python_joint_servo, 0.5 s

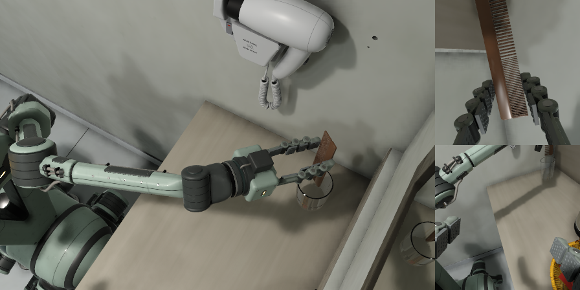R joints 97 47 -35 93 -55 89 14, 462 -117 288, 15 87 -47, 86 -35 -37, 116. L joints 134 -22 133 53 -5 44 -123, 785 374 262, 56 76 -32, -81 58 -4, 39. Torso joints 150. Camera 863 12 1050, -29 33 -90, 85 51 -8
right.servo_j([1.701, 0.819, -0.605, 1.631, -0.957, 1.559, 0.239])
right.gripper.move(0.116)
left.servo_j([2.335, -0.389, 2.317, 0.924, -0.096, 0.769, -2.148])
left.gripper.move(0.039)
torso.move(0.150)

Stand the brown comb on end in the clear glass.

left.servo_j([2.339, -0.397, 2.324, 0.966, -0.106, 0.709, -2.182])
left.gripper.move(0.029)
